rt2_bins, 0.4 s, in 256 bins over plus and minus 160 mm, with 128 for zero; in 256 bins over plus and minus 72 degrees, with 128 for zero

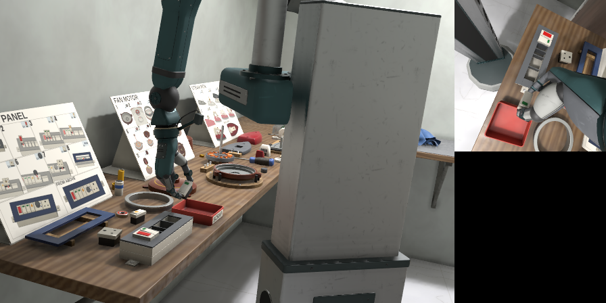R 320 212 109, 25 -59 -77, -52 59 -62, 26, tips 15 18 125, 16 73 125, 7 45 63. Base. Camera -942 523 504, 93 -31 -22, -29 -95 10

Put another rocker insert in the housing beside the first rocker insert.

0 93 151 128 126 148 182 227 128 128 128 128 128 128 128 128 128 128 128 128
